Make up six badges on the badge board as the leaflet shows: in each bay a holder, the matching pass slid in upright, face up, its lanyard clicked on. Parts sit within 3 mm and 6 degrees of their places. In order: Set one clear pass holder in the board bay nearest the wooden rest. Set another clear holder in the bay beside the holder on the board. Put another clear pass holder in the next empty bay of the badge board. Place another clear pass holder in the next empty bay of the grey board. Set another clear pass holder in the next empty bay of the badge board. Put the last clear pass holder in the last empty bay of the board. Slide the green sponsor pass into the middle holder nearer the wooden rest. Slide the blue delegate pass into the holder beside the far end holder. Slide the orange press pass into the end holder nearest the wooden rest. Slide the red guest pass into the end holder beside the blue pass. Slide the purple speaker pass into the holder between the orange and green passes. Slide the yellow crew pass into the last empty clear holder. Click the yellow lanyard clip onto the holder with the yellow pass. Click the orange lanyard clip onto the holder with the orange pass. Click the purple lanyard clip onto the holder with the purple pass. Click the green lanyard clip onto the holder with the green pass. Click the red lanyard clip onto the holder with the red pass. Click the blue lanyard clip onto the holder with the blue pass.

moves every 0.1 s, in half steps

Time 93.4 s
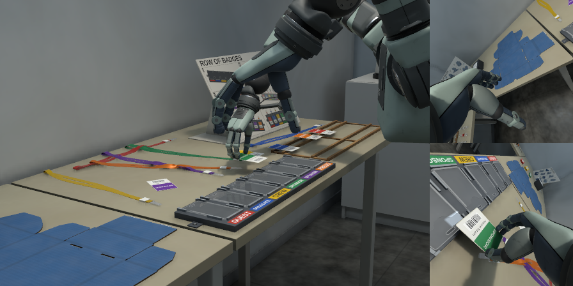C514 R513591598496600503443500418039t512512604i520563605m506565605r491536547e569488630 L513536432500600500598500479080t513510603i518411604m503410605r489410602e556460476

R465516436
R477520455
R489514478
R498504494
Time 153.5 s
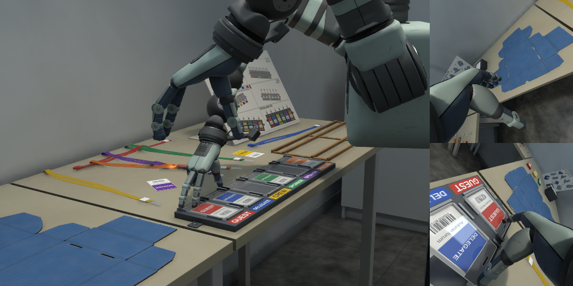C514 R493598536503600504444505417080t506477597i517592603m504620594r492536547e529489583 L494536425500600500598500479080t513510603i518411604m503410605r489410602e537460468

R504500502
R500488507i501499501
R496478511
R496482508
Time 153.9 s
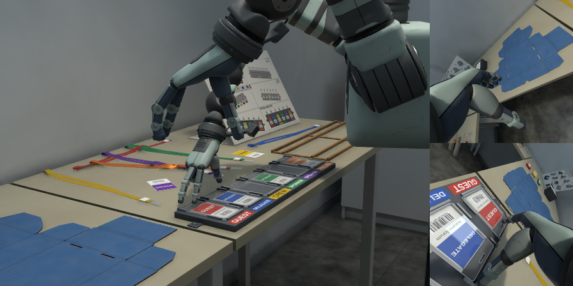C514 R493595537503600504444506417080t506477597i518590604m504620594r492536547e530487583 L494536425500600500598500479080t513510603i518411604m503410605r489410602e537460468

hold
R501498502
hold
R502496503500502500500t507514507i502498501m501480510r500498509
R502490513500508500500t506517507i502495501m502465511
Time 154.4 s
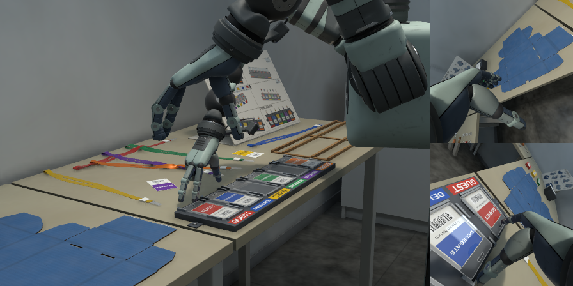C514 R493595538504600505443506418080t509483600i518588605m504610600r492534551e530486583 L494536425500600500598500479080t513510603i518411604m503410605r489410602e537460468

R501484522500516500500t505519506i502492501m501465509
R501486524501528502500t502515503i501490501m501475503
R502488523501534502500t501511501i501490500
R501492522501536502500t500511500i500489500m500491500
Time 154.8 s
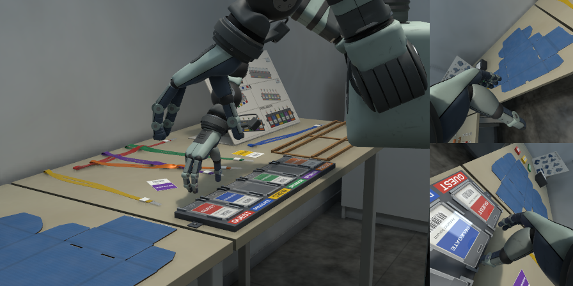C514 R493592542504600504428506431063t513501605i520576606m505578605r492534555e533483584 L494536425500600500598500479080t513510603i518411604m503410605r489410602e537460468

R500494520501538502500t500504500i500497500m500495500
R500496517501538502500t500504500i500497500m500495500
R502496516501538502500t500501500i500501500m500498500e504492489
R502496516501538502500t501512500i500495500m500496500r500500499
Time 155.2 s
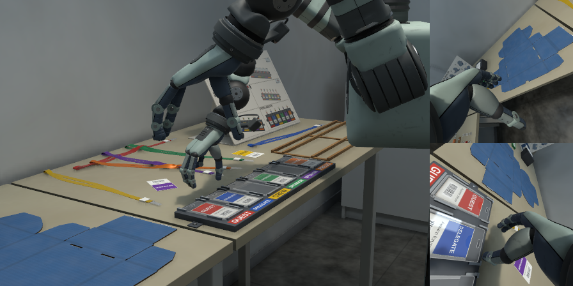C514 R492591546504600504411506454054t512506605i520572606m505573605r492534555e534480582 L494536425500600500598500479080t513510603i518411604m503410605r489410602e537460468

R502496516501538502500t500501500i500500499m500499500r500499500
R502496516501536502500t500502500i500499500m500498500r500499500
R502496516503538500500t500497500i500500499r500500501
R502496516502538499500i500499500
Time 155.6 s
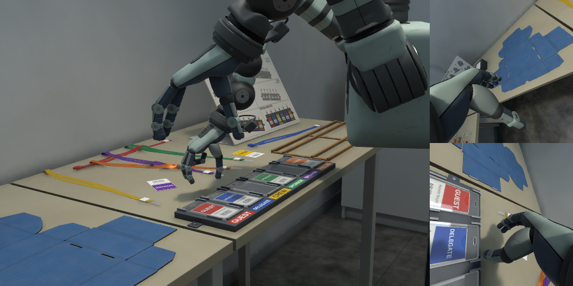C514 R492591549505600504402506480049t513509605i520571605m505571605r492533556e535479577 L494536425500600500598500479080t513510603i518411604m503410605r489410602e537460468

R501498514500538500500m500499500r500501500
R502498516501538502500
R502498516501538502500
R502498513501538502500e496506481
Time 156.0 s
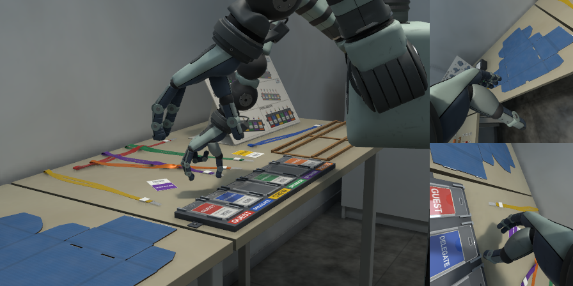C514 R492591552505600502400505508049t513509605i520570605m505570605r492534555e536478570 L494536425500600500598500479080t513510603i518411604m503410605r489410602e537460468

R501498514501538502500e490512493
R502498513503538500500e491512492
R502498513503536500500e490514493
R502498513501536502500e488516497
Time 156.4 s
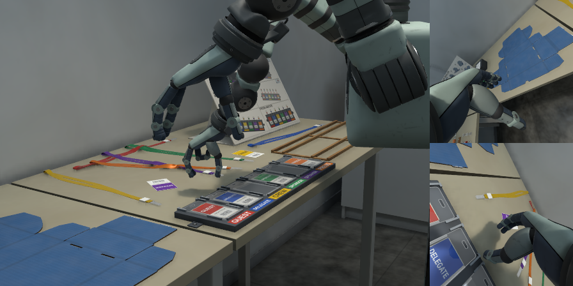C514 R492590555506600502406504535049t513509605i520570605m505570605r492534555e534481568 L494536425500600500598500479080t513510603i518411604m503410605r489410602e537460468

R501498514501538502500e488516497
R501500514501538502500e488520497
R502500513501538502500e486522501
R504498515500538500500e486520498
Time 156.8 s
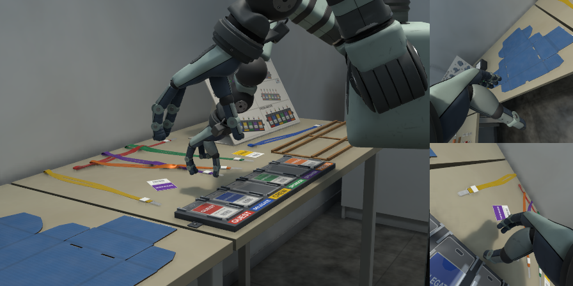C514 R492590557505600501420504559049t513509605i520570605m505570605r492534555e531484568 L494536425500600500598500479080t513510603i518411604m503410605r489410602e537460468

R502498516500538500500e491514492
R501500514503538500500e492514486
R502500513503538500500
R502498513501536502500
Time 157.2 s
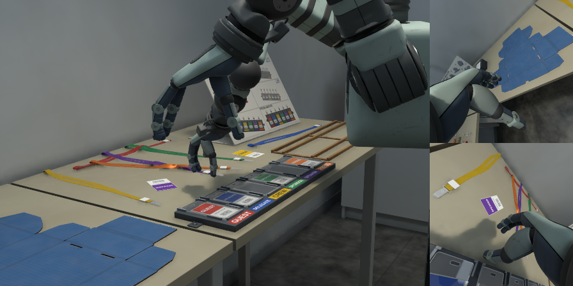C514 R492590560505600500439503579049t513509605i520570605m505570605r492534555e530487566 L494536425500600500598500479080t513510603i518411604m503410605r489410602e537459468

R502498513501534502500
R502500509500522500500
R502500503
hold
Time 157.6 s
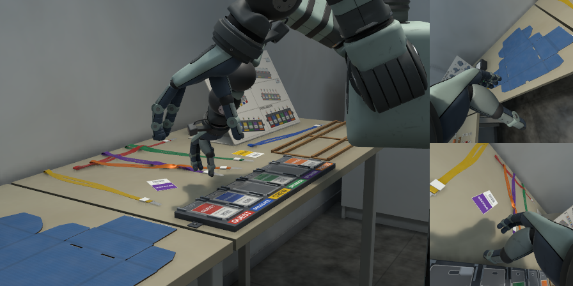C514 R492590561505600500450503587049t513509605i520570605m505570605r492534555e529489565 L494536425500600500598500479080t513510603i518411604m503410605r489410602e537459468

hold
R502498506501514502500
R501498512501530502500
R502500513503538500500
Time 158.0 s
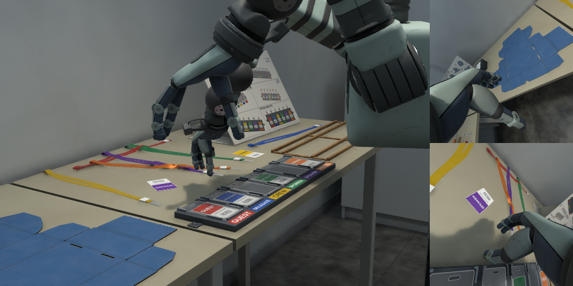C514 R492590563504600500463502593049t513509605i520570605m505570605r492534555e528490565 L494536425499600500598500479080t513510603i518411604m503410605r489410602e537459468

R502500513503538500500
R504500515501538502500
R502498516501538502500
R501498514500538500500
